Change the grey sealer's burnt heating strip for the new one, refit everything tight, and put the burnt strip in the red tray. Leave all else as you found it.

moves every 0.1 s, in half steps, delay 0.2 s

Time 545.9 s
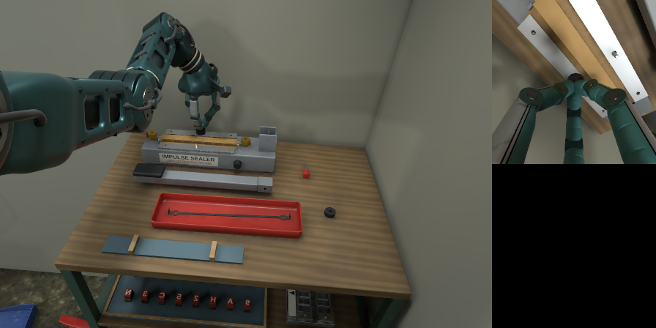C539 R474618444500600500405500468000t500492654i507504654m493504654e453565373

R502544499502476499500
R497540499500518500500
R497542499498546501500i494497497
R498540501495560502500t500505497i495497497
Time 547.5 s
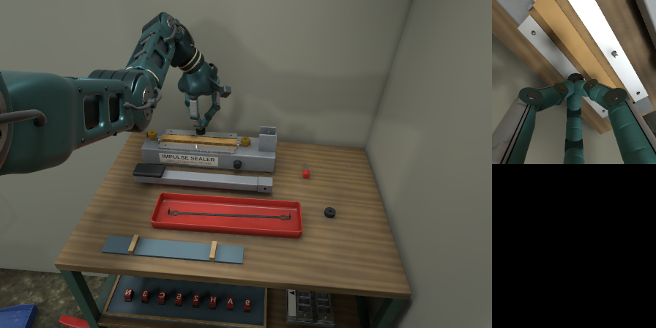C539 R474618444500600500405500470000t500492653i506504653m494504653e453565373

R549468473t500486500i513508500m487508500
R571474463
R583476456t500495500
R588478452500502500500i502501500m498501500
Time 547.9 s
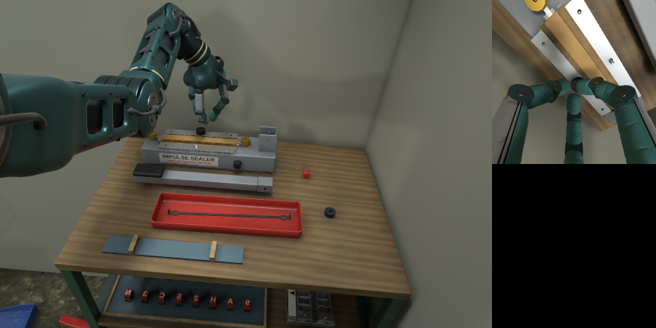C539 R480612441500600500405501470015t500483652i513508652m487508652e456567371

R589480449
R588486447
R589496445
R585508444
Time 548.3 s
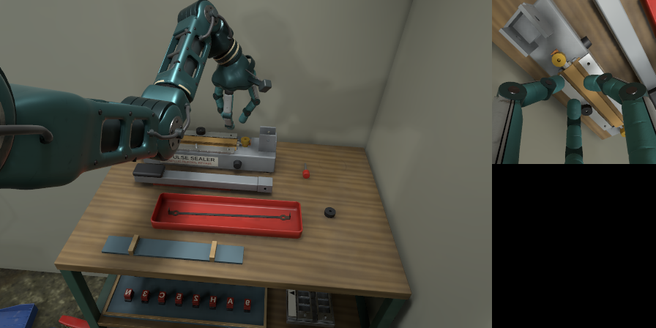C539 R497607431500600501404500471028t500478652i519511652m481511653e465573366

R582520443500502500500
R581530442
R578534441
R577536441
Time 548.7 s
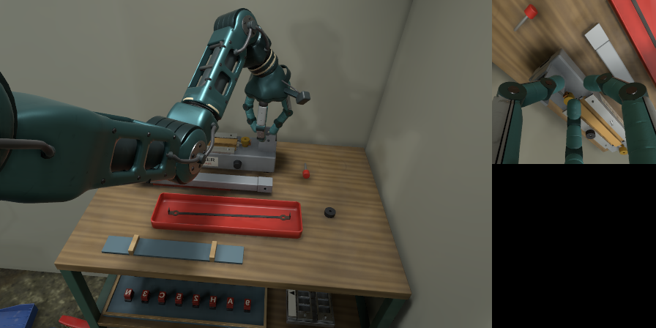C539 R515608419500600501404500471028t500478652i519511652m481511652e474578359

R576536440500502500500
R575540438
R572542437
R569542438
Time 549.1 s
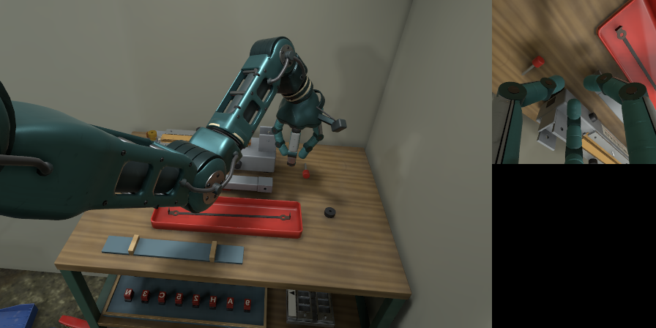C539 R532616407500600501404500472028t500478652i519511652m481511652e482583350

R563540441
R552534450499502498500
R539524465
R523514479
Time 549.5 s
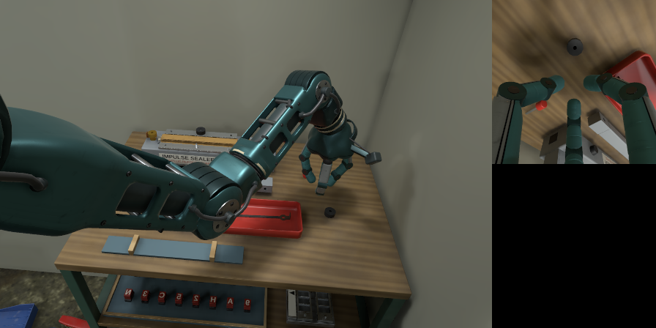C539 R546624394500600501404500472028t500478652i519511652m481511652e487587342

R509506491
hold
hold
hold
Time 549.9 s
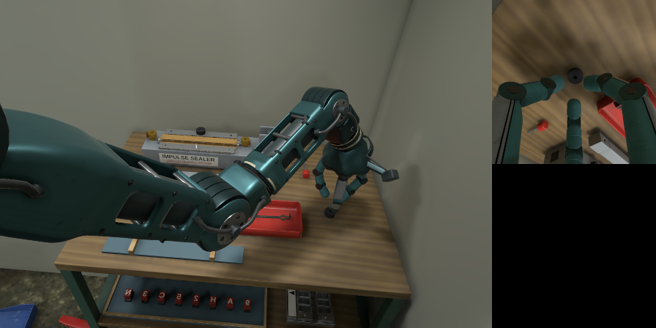C539 R552628388500600500404500473028t500478652i519511652m481511652e489587338

hold
R499498498
hold
R499498498
hold
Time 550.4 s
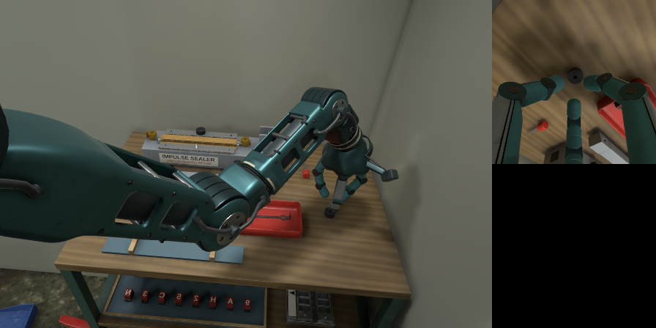C539 R552628388500600500404500473028t500478652i519511652m481511652e489588338

hold
hold
R500524500
R498546501501498502500
R497552499
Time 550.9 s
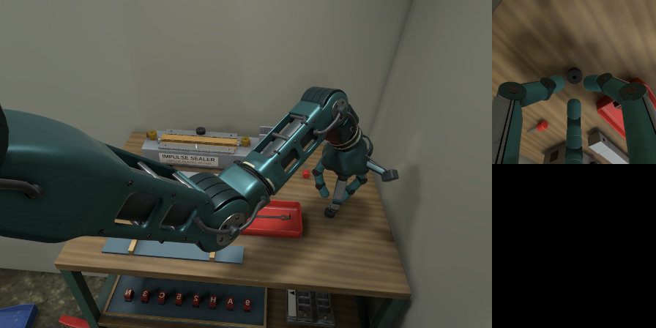C539 R552628388500600500404500473028t500478652i519511652m481511652e489588338

R500540500500500500500
R500524500
hold
hold
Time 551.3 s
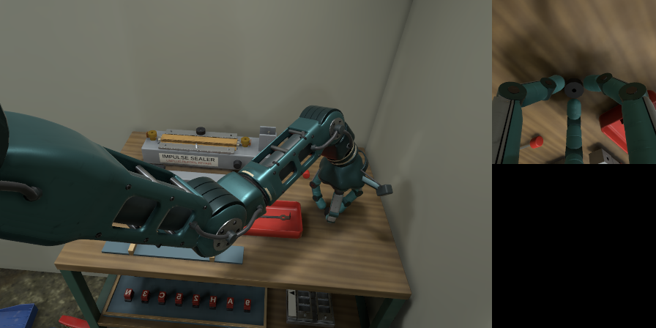C539 R551638388499600500404499473028t500478652i519511652m481511652e488589337

hold
Rt500505500i496498500m504497500
hold
Rt500505500i496498500m504497500
Rt500501500i499499500m501499500
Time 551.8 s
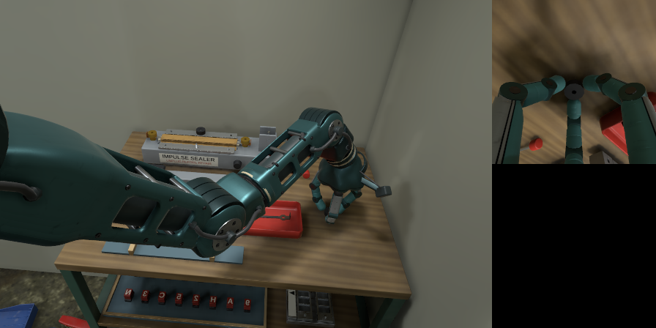C539 R551638388500600500404500473024t500480652i518510652m482510653e488589337

Rt500504498i495497497m505497497
Rt500505497i492496496m508496496
hold
hold
hold
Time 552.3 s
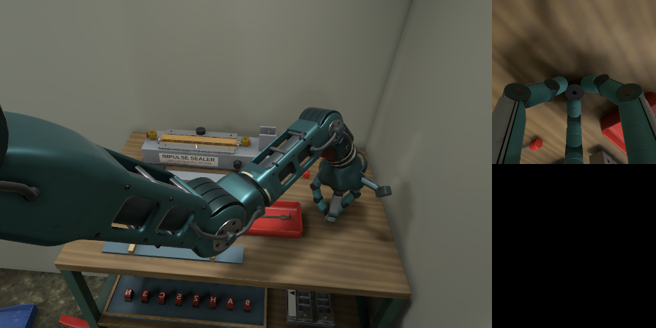C539 R551638388500600500404500473020t500482652i516509652m484509652e488589337

hold
R498482501
R494464505
R477456517
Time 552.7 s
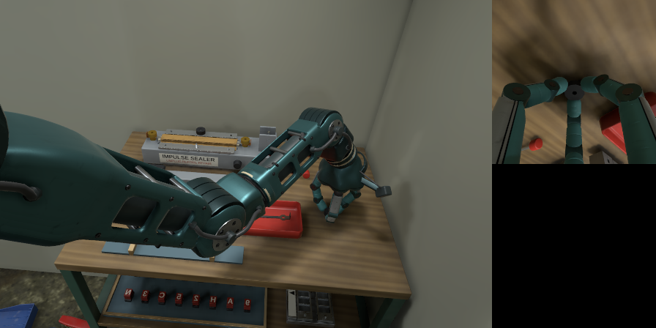C539 R551638388500600500404500473020t500482652i516509652m484509652e488589337

R456460529
R434462543
R420466551
R411468555
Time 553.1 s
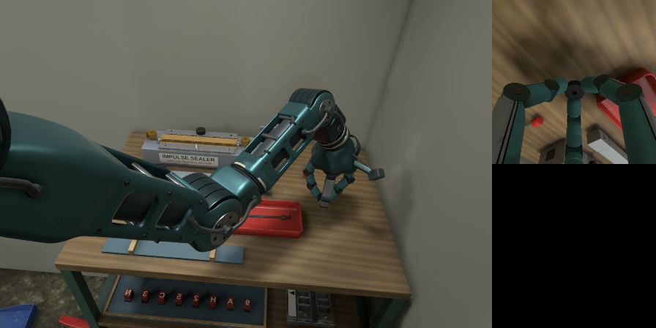C539 R545629392500600500404500473020t500482652i516509652m484509652e486589339

R411470555
R408470554
R408472550
R406476549
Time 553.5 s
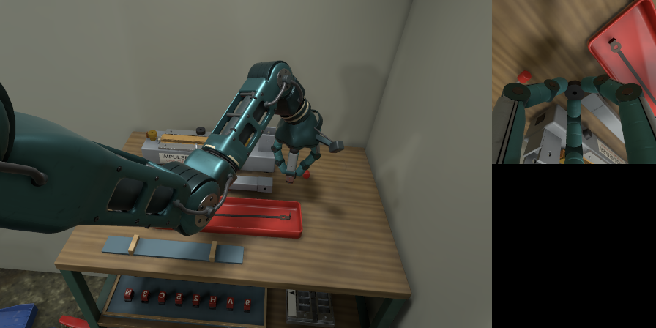C539 R527622404500600500404500473020t500482652i516509652m484509652e479589346

R406478549
R402482546
R402486544
R400492541
